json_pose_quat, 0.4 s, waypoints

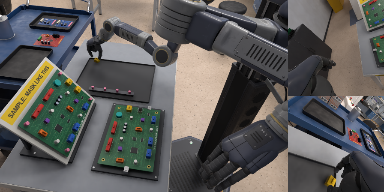R 486 -498 43, 0 -1 -100, 70 -71 1, 20, tips 15 23 124, 16 71 126, 6 44 74, -10 40 66, -21 39 59. L 328 382 308, 0 0 -100, -100 0 0, 96, tips 15 12 123, 21 -106 124, 4 -106 125, -13 -107 122, -28 -104 102. Base. Camera 596 540 751, -26 -66 -70, -94 33 4
{"right": {"position": [0.486, -0.498, 0.043], "rotation": [0.003, 0.926, 0.378, 0.001], "gripper": 0.020, "thumb": [0.015, 0.023, 0.124], "index": [0.016, 0.071, 0.126], "middle": [0.006, 0.044, 0.074], "ring": [-0.010, 0.040, 0.066], "little": [-0.021, 0.039, 0.059]}, "left": {"position": [0.328, 0.382, 0.308], "rotation": [0.000, 0.707, -0.707, -0.001], "gripper": 0.096, "thumb": [0.015, 0.012, 0.123], "index": [0.021, -0.106, 0.124], "middle": [0.004, -0.106, 0.125], "ring": [-0.013, -0.107, 0.122], "little": [-0.028, -0.104, 0.102]}, "base": [0.000, 0.000, 0.000]}

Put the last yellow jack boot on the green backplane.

{"right": {"position": [0.487, -0.498, 0.023], "rotation": [0.002, 0.926, 0.378, 0.001], "thumb": [0.015, 0.022, 0.124], "index": [0.015, 0.071, 0.126], "middle": [0.006, 0.044, 0.073], "ring": [-0.010, 0.040, 0.065]}}
